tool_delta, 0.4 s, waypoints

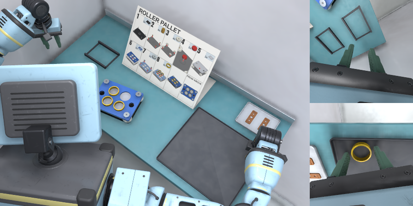R 370 1206 433, -1 100 1, -42 1 -91, 60. L -431 980 839, 0 100 0, -99 0 -16, 36. Base. Camera 1231, -2 87 50, 100 2 0

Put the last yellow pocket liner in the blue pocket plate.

R500500502 L500500500
